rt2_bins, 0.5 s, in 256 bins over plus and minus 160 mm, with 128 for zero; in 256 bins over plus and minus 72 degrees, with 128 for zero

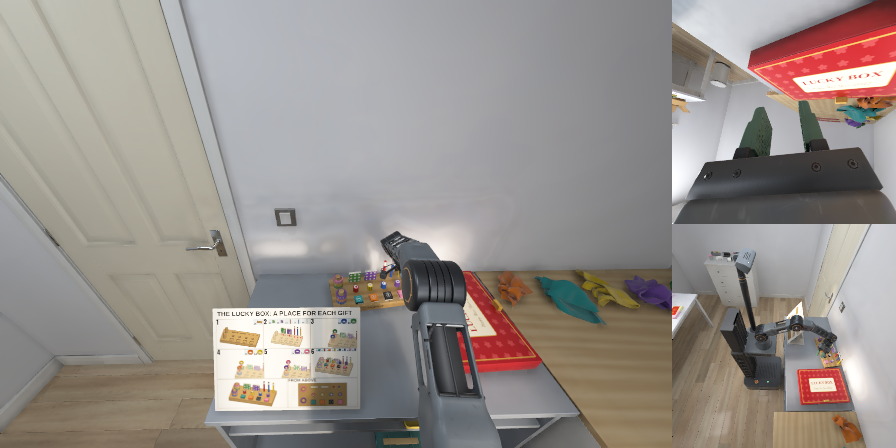R 569 -125 200, -39 -52 -76, 92 -32 -24, 36. Base. Camera 30 167 808, 85 1 -53, 1 -100 0

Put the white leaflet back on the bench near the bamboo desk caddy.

0 116 232 153 146 132 126 159 128 128 128
